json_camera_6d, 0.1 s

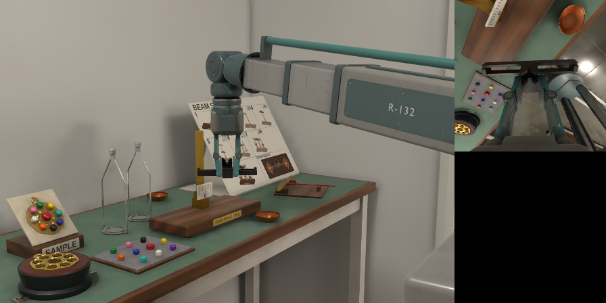R 0 41 1237, 1 99 16, 100 -1 4, 23. Base. Camera 385, 0 -99 -16
{"arm": {"position": [0.000, 0.041, 1.237], "rotation": [-0.037, -0.162, 0.986, 0.999, -0.014, 0.035], "gripper": 0.023}, "base": [0.000, 0.000, 0.000]}

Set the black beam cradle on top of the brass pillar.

{"arm": {"position": [-0.004, 0.022, 1.241], "rotation": [0.185, -0.160, 0.970, 0.983, 0.022, -0.184], "gripper": 0.000}, "base": [0.000, 0.000, 0.000]}
